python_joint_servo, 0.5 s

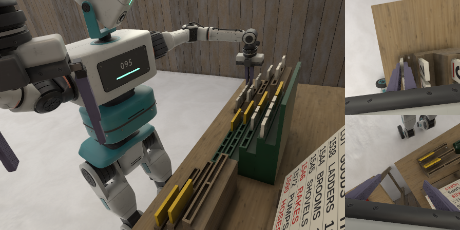R joints 147 57 -115 91 -59 114 -115, 390 -352 401, 0 0 -100, 52 86 0, 128. L joints 110 103 -114 86 80 -84 -97, 285 672 66, -2 10 -99, 99 14 0, 9. Torso joints 353. Base. Camera 740 -436 612, -59 62 -52, 77 63 -13
right.servo_j([2.572, 0.991, -2.001, 1.591, -1.030, 1.985, -2.000])
right.gripper.move(0.128)
left.servo_j([1.912, 1.789, -1.994, 1.504, 1.401, -1.466, -1.687])
left.gripper.move(0.009)
torso.move(0.353)
base.move(0.000, 0.000, 0.000)

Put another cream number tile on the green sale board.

left.servo_j([1.941, 1.778, -1.766, 1.526, 1.384, -1.723, -1.697])
left.gripper.move(0.000)
